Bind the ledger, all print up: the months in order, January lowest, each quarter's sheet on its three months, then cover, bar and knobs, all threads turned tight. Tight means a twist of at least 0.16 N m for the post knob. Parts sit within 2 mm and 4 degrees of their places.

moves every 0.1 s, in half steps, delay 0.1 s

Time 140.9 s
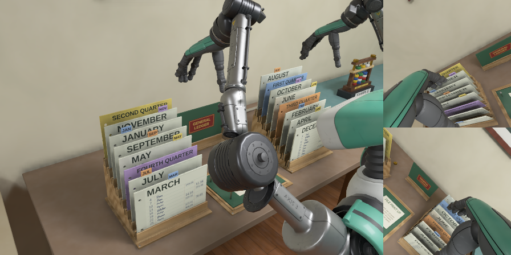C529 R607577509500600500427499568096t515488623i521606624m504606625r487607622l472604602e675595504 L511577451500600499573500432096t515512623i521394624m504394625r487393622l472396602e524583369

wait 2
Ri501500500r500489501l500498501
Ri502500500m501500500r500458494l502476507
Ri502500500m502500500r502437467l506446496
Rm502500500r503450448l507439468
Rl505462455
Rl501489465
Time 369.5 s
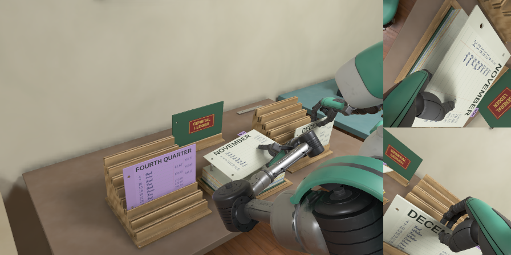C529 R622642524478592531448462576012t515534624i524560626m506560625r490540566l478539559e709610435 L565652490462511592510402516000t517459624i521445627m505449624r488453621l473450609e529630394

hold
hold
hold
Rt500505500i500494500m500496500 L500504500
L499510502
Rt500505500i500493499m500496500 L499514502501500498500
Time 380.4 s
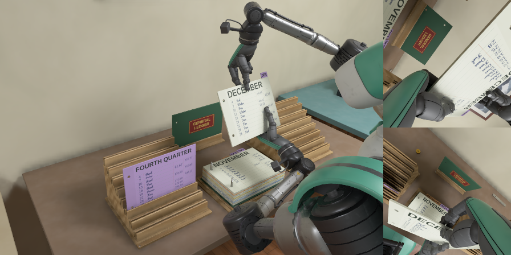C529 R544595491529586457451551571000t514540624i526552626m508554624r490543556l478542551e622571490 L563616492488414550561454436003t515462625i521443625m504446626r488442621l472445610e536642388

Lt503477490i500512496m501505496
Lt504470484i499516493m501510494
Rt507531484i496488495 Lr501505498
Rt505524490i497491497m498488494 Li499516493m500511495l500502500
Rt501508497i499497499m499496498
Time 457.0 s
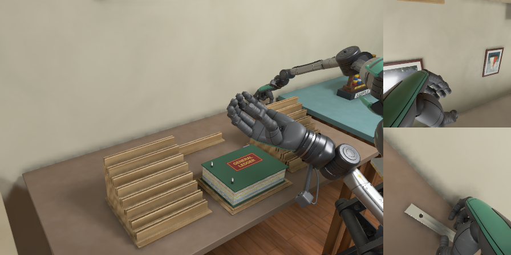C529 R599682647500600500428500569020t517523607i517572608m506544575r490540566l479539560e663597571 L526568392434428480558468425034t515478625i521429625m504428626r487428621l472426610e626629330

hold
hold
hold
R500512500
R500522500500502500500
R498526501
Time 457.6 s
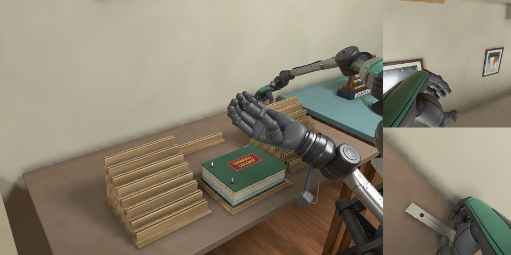C529 R599683647500600500428500569020t517523607i517572608m506544575r490540566l479539560e662598571 L526568392434428480558468425034t515478625i521429625m504428626r487428621l472426610e626629330

R500524500
R500520500
R503514501
R502512499
hold
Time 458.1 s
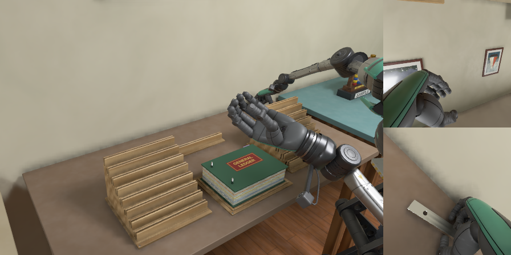C529 R599687647499600500429499570020t517523606i517571607m506544575r490540566l479539560e658599571 L526568392434428480558468425034t515478625i521429625m504428626r487428621l472426610e626629330

R502512499
hold
Rt500502501i500498502
R501506497t500505500i500496501
R500502496
Rt501504500i501496501
R500504496i501496501
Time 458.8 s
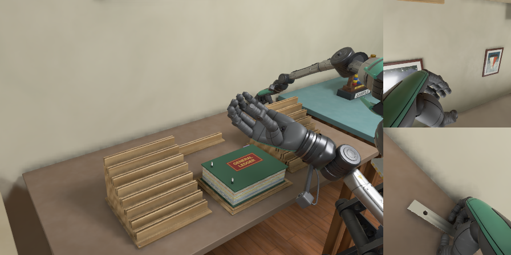C529 R599687647500600500429500570015t517526606i517568607m506544574r490540566l479539560e658599571 L526568392434428480558468425034t515478625i521429625m504428626r487428621l472426610e626629330

Ri500496501
Rt500502500i500496501
Rt500503500i500496501
Rt500503500i500496500
Rt500500499i500499500m500500499
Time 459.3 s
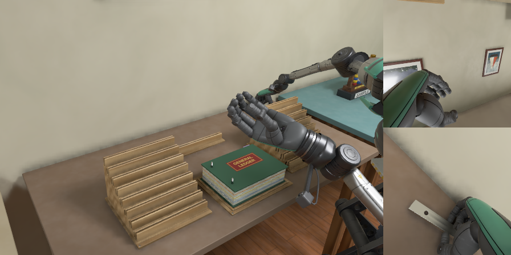C529 R599687647500600501429499570010t517529606i518564607m506543574r490540566l479539560e659599571 L526568392434428480558468425034t515478625i521429625m504428626r487428621l472426610e626629330

Rt500502499i500497499m500500497r500500497l500500498
hold
R502498499t501504499i501496499m500500497r500500497l501500497
R502492499m500500497r500500497
R502486499m500500497r500500497l501501498
R500480500m500500497r500500497l500500498
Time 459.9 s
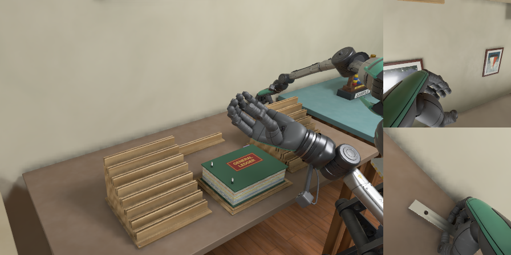C529 R599687647500600500429500570009t518530606i518563608m506544570r490540562l479539557e659598571 L526568392434428480558468425034t515478625i521429625m504428626r487428621l472426610e626629330

R499476498
R500472496m500500497r500501498l500500498
R505462479498498501500
R508446463
R508420463500500500500i500495498m500501499r499501499l500501499
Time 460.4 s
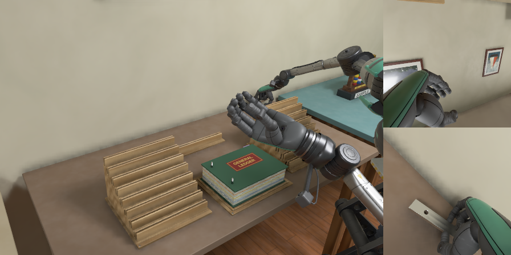C529 R599681645500600500428500570008t518530606i518563608m506544566r490541559l479540554e666597571 L526568392434428480558468425034t515478625i521429625m504428626r487428621l472426610e626629330

R507398472
R503386484
R500384494
R496384495498498501500
R495388487498494501500
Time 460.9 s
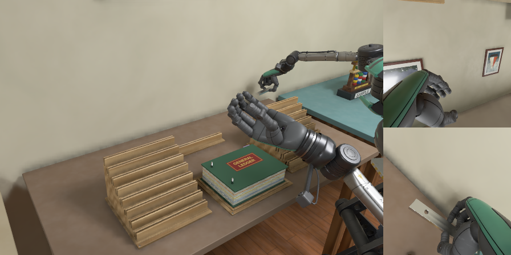C529 R601656639500600501428499570009t518530606i518563608m506544565r490542558l478541553e681593568 L526568392434428480558468425034t515478625i521429625m504428626r487428621l472426610e626629330

R489402459497486499500
R481424430499476498500
R473456405500468500500
R469482394498464501500
R469496388497464499500
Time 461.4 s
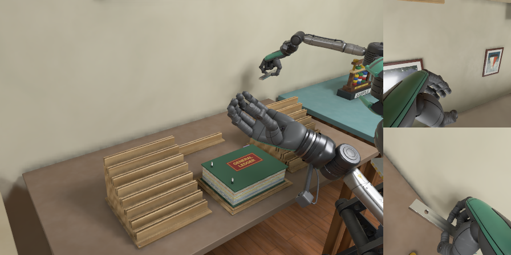C529 R598634630500600501421499561009t518530606i518563608m506544565r490542558l478541553e687591566 L526568392434428480558468425034t515478625i521429625m504428626r487428621l472426610e626629330

R468500386497462499500
R468500386498462501500
R468500386498462501500
R468502386497462499500
R468502386497460499500e492506503
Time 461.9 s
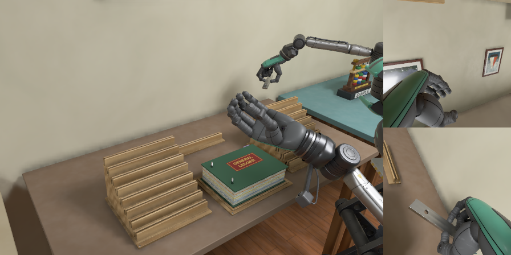C529 R589633599500600501404499530009t518530606i518563608m506544565r490542558l478541553e692590565 L526568392434428480558468425034t515478625i521429625m504428626r487428621l472426610e626629330

R468502386496460500500e489512506
R468500386496462501500
R468498386498462501500
R470502385497462499500
R469500388498464501500
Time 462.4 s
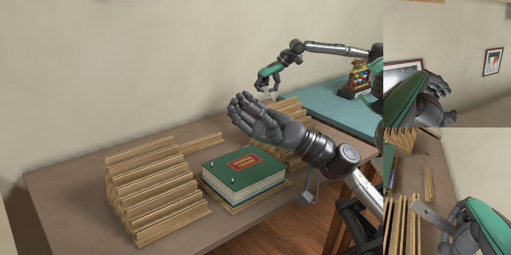C529 R581633570500600501400500496009t518530606i518563608m506544565r490542558l478541553e688591566 L526568392434428480558468425034t515478625i521429625m504428626r487428621l472426610e626629330

R467500388498464501500
R470500390500462500500
R470498390500462500500t499503499r500501499
R470498390498464501500
R469498388498464501500
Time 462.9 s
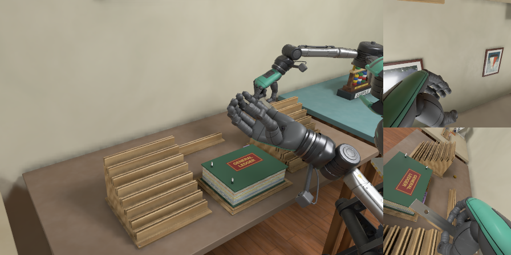C529 R574633544500600501406500466009t518530606i518563608m506544565r490542558l478541553e676591570 L526568392434428480558468425034t515478625i521429625m504428626r487428621l472426610e626629330

R469500388498462501500
R469498388498462501500
R470496390498464501500
R472496389500464500500
R472496389500464500500e399504482
